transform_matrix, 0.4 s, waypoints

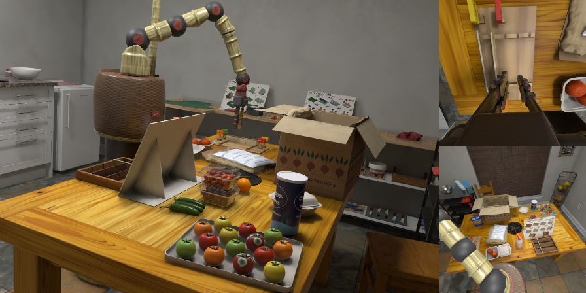R 443 466 908, 0 -2 -100, 15 -99 2, 24. Base. Camera 1622 -1582 1302, -52 83 -22, 83 55 11
matrix: 0.988 0.153 -0.004 0.443 0.153 -0.988 -0.022 0.466 -0.007 0.021 -1.000 0.908; gripper: 0.024
base: 0.000 0.000 0.000

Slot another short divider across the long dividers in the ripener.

matrix: 0.988 0.153 -0.002 0.454 0.153 -0.988 -0.012 0.525 -0.004 0.012 -1.000 0.883
